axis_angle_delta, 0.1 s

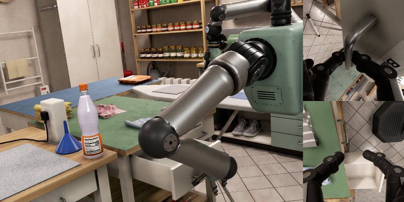R 480 -236 1045, 1 10 -99, -100 1 -1, 30, tips 0 -24 145, 23 103 129, 0 23 147, -23 102 129. L 292 135 761, 63 -58 -52, 64 1 77, 0, tips 0 2 142, 23 -85 142, 0 -8 147, -23 -77 145. Base. Camera -382 1098 1347, 68 -70 -24, -73 -67 -10

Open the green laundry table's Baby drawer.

right position: 0.0 0.0 0.0; gripper: 3.0; thumb: 0.0 -0.1 0.0; index: 0.0 -0.1 0.0; middle: 0.0 0.1 0.0; ring: 0.0 0.0 0.0
left position: -0.7 0.0 0.1; rotation: -0.57 0.44 -0.70 0.6; thumb: 0.0 -1.8 -1.1; index: 0.0 0.0 0.0; middle: 0.0 3.7 -2.6; ring: 0.0 -0.1 -0.1
base: 0.0 0.0 0.0
